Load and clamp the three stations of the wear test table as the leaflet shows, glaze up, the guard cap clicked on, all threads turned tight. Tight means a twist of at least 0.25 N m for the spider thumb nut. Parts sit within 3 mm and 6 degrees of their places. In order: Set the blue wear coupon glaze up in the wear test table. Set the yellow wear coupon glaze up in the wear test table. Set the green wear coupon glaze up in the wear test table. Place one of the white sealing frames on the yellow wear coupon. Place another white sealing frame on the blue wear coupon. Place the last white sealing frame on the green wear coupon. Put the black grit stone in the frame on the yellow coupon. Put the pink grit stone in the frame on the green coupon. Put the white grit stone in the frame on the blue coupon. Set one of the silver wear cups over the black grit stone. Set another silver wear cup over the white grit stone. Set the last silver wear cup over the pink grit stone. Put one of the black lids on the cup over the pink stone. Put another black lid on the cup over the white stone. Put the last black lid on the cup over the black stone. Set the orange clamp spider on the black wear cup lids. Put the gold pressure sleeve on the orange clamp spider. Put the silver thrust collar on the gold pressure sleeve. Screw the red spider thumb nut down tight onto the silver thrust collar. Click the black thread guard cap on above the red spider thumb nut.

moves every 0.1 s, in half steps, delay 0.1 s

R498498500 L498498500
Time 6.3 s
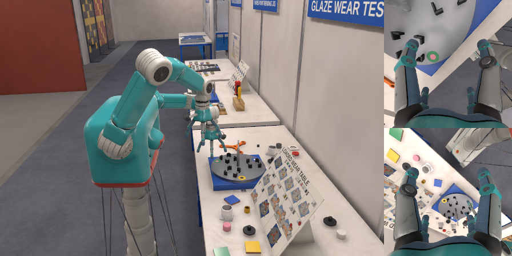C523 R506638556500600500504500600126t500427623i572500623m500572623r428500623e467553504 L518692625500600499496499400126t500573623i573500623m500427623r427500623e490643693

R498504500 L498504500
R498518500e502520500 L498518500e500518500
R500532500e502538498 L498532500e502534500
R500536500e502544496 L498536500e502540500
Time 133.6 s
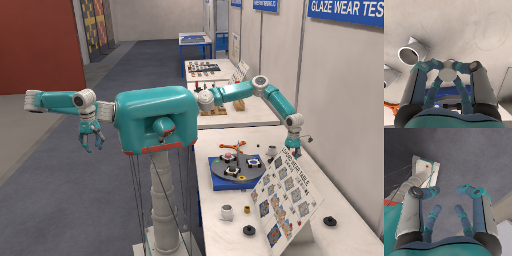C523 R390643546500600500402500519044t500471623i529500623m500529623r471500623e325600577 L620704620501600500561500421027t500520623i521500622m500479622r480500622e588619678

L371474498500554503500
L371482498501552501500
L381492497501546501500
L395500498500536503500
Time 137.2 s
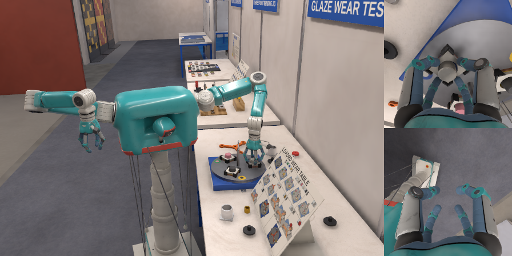C523 R390643546500600500402500519044t500471623i529500623m500529623r471500623e325600577 L573705620500600500504500400046t500531623i529500623m500471623r472500623e586615682

L460468420500506500500e517526430
L451484396500508500500t500505500e519540396
L447492386500510500500i503500500e512542386
L444496388500510500500
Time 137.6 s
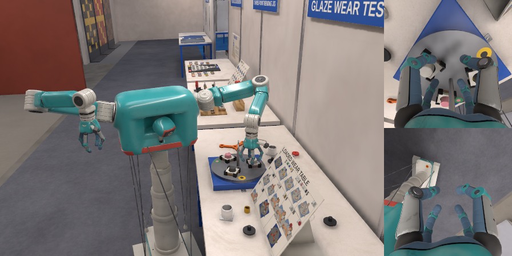C523 R390643546500600500402500519044t500471623i529500623m500529623r471500623e325600577 L565698605500600500500500400062t500538623i538500623m500463623r463500623e589620669

L444498388500512500500
L444500388499512499500
L444504386499512499500
L444506386499512501500
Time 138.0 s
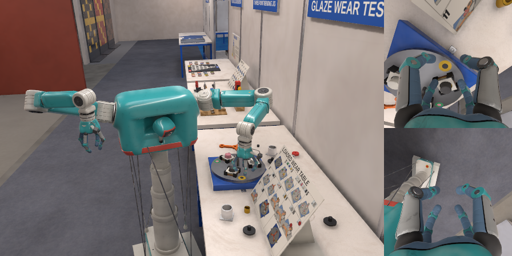C523 R390643546500600500402500519044t500471623i529500623m500529623r471500623e325600577 L553698580500600501491501400063t500538623i538500623m500462623r462500623e587629642

L444508388499512501500
L444510388499512499500
L446512390499510499500
L448514398497508500500
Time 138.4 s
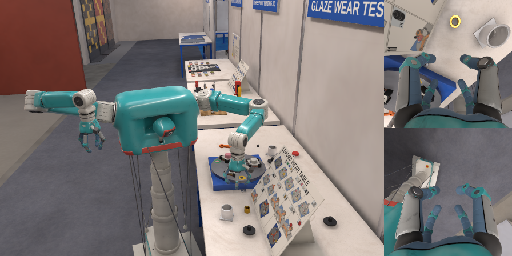C523 R390643546500600500402500519044t500471623i529500623m500529623r471500623e325600577 L541700555500600501482501402063t500538623i538500623m500462623r462500623e575635618

L455518412497508500500
L466516430499506499500
L475514449500504500500
L486508472
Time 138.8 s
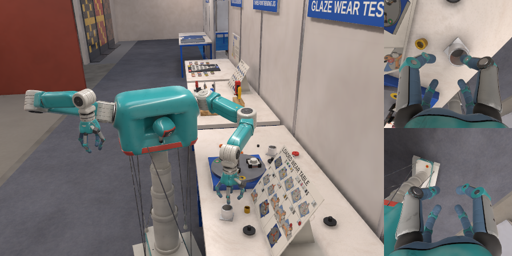C523 R390643546500600500402500519044t500471623i529500623m500529623r471500623e325600577 L531704535500600501477501403063t500538623i538500623m500462623r462500623e558640602

L495502491
hold
hold
L494520500
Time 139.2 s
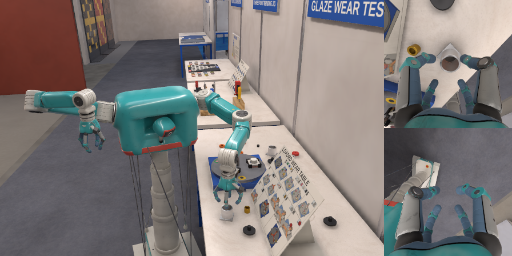C523 R390643546500600500402500519044t500471623i529500623m500529623r471500623e325600577 L530705531500600501476501403063t500538623i538500623m500462623r462500623e553641599

L492542500500502500500
L494544500
L499532501
L500524503
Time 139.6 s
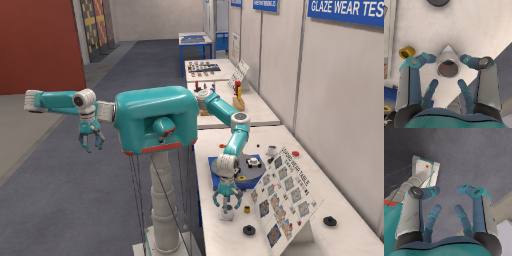C523 R390643546500600500402500519044t500471623i529500623m500529623r471500623e325600577 L529712531500600501475501403063t500538623i538500623m500462623r462500623e551645598

L500518503t500496500i496500500m500504500r504500500
L500512500t500495500i495500500
L500506500m500504500r504500500
L499502501t500497499i495500499m500505499r505500499
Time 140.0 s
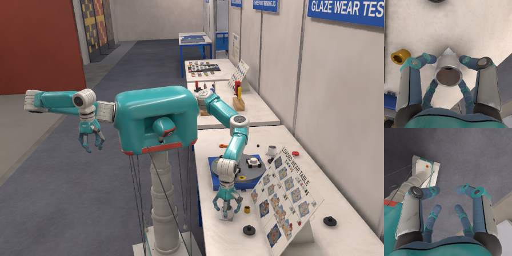C523 R390643546500600500402500519044t500471623i529500623m500529623r471500623e325600577 L529717531500600501475501403058t500535623i536500623m500464623r464500623e550647598

Lt500490497i485500496m500516496r516500496
Lt500497499i495500499m500505499r505500499
Lt500492498i488500497m500511497r511500497
Lt500485495i478500491m500521492r521500492
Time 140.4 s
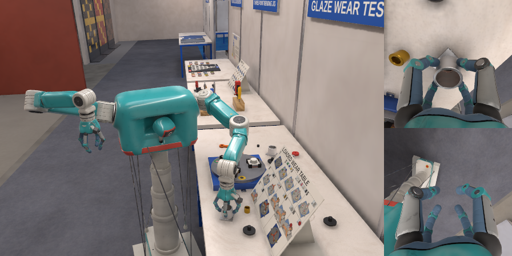C523 R390643546500600500402500519044t500471623i529500623m500529623r471500623e325600577 L529718531500600501475501403046t500530622i530500622m500471622r471500622e550648598

Lt500479492i471500486m500528487r528500487
Li472500487
Lm500526488
Lt500481492
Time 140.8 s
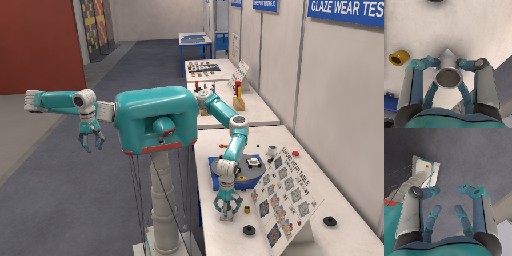C523 R390643546500600500402500519044t500471623i529500623m500529623r471500623e325600577 L528718531500600501475500403043t500529622i528500622m500473621r472500621e550648598

hold
L500492503
L502466511500502500500
L504438526
L509422554497506500500
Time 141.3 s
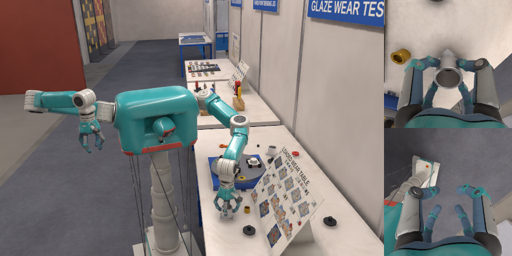C523 R390643546500600500402500519044t500471623i529500623m500529623r471500623e325600577 L529716532500600501475501403043t500529622i528500622m500472621r472500621e551646599

L516416583499508499500
L521422603500510500500
L522430616501512501500e580448582
Re500500500 L523442623501512501500
